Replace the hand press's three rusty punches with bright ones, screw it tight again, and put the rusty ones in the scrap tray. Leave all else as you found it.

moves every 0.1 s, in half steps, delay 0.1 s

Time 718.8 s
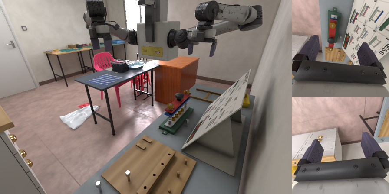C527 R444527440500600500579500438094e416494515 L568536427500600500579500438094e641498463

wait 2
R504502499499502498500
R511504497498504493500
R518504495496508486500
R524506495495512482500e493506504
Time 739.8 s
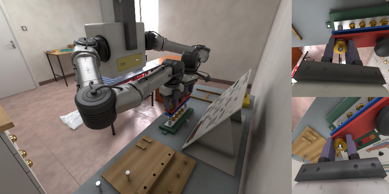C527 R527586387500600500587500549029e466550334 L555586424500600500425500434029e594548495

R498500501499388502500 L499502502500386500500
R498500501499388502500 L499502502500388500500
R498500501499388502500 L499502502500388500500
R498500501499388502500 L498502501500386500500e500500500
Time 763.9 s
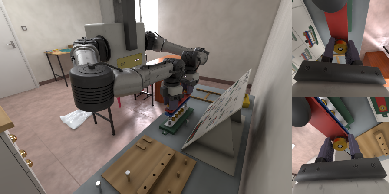C527 R527585387500600500538500408038e468533332 L555585424500600500443500582032e593553495

R500500500
hold
hold
R500500500500546500500e500498500 L500500500500546500500
R500500500500594500500 L500500500500592500500
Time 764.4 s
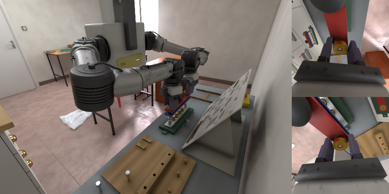C527 R527585387500600500538500408038e468533332 L555585424500600500444500583038e593553495

R500500500500610500500 L500500500500610500500
R500500500500612500500 L500500500500612500500
R500500500500612500500e500504500 L500500500500612500500e506480502
R500500500500612500500 L500500500500612500500
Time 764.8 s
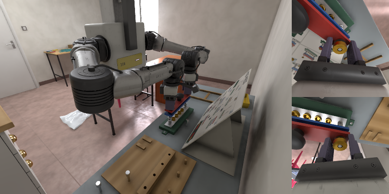C527 R527585387500600500464500407038e467535332 L555585424500600500515500599038e594550495

R500500500500612500500 L500500500502612501500
R499500502499612502500 L500500500500612500500
R500500500499610502500 L500500500500612500500
R500500500498610499500 L502500501500610500500e504478499
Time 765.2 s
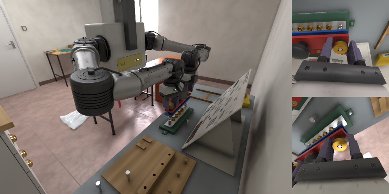C527 R527585388500600500407500465038e467537332 L555585424500600500584500554038e595546495

R500500500498612499500 L501500498500610500500
R500500500500612500500e501506502 L500500500500610500500
R500500500500612500500 L500500500500612500500
R500500500500610500500 L500500500500612500500
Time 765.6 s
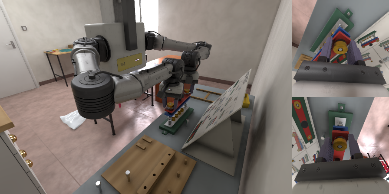C527 R527585388500600500411500546038e467539332 L555585424500600500597500475038e596542495

R500500500500610500500 L500500500500612500500
R500500500500610500500 L500500500500610500500
R500500500500612500500 L500500500500612500500
R500500500500612500500e499508502 L500498500500612500500
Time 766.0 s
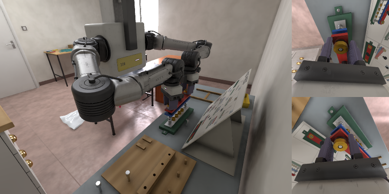C527 R527585387500600500474500597038e467542332 L555585424500600500546500411038e596540495

R500500500500612500500 L500500500500610500500
R500500500500612500500 L500500500500610500500
R500502500500610500500 L500500500500612500500e502482499
R500500500500610500500 L500500500500612500500
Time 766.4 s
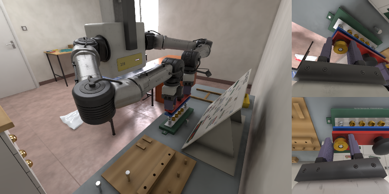C527 R527585387500600500555500584038e466545333 L555585424500600500465500406038e596538495

R502498501500612500500 L500500500500610500500
R500500500500612500500e499508502 L500498500500612500500
R500502500500612500500 L500500500500612500500
R500500500500604500500 L500500500500604500500
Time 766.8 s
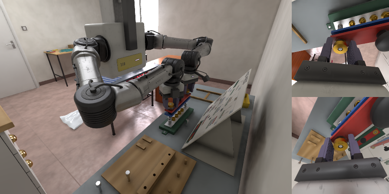C527 R527585388500600500599500516038e466548334 L555585424500600500407500464038e597535494

R500500500500564500500 L500500500500564500500
R500500500499522502500 L500500500500524500500
L500500500
R500500500500500500462 L500500500500498500462
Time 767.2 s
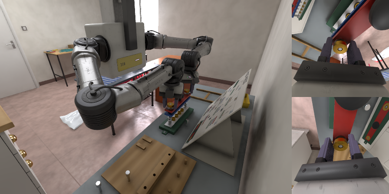C527 R527585388500600500594500467038e466550334 L555585424500600500401500513038e597534494

hold
hold
hold
hold
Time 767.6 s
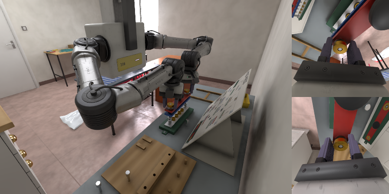C527 R527585388500600500594500466034e466550334 L555585424500600500401500513038e597534494

hold
hold
hold
R498500499500454500500 L500500500499454502500
R498500499500408500500 L500500500500408500500
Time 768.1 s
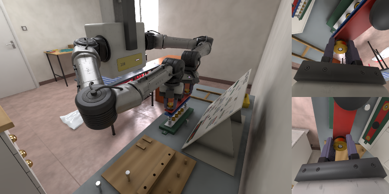C527 R527585387500600500594500467029e466550334 L555585424500600500401500513029e597534494

R498500499500390500500 L500500500500390500500e500502500
R498500499500388500500 L500500500500388500500
R498500499500386500500e498478493 L500500500500388500500
R498500499500388500500 L500500500500388500500
